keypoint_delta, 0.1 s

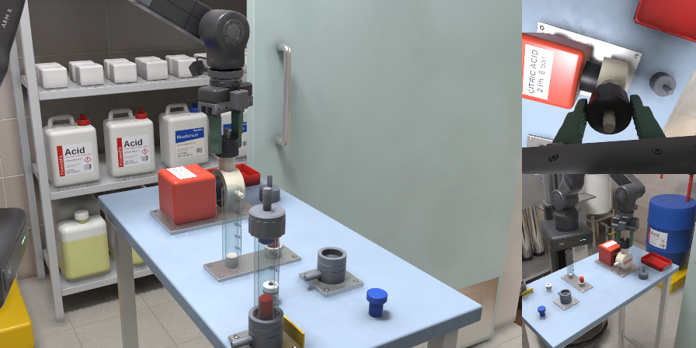R -67 325 1140, 0 100 0, 63 0 78, 49. Camera 470, 0 32 95, 100 -1 0

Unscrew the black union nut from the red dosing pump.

R500502499494499489504499514
